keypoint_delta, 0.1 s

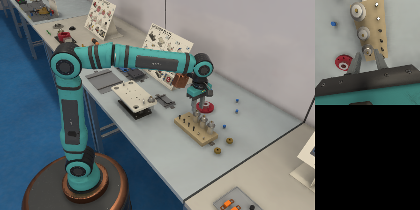R 185 738 975, 0 100 0, -82 0 -57, 36. Base. Camera 1700, 0 59 80, 100 1 0

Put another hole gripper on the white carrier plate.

R500520500 B500500500
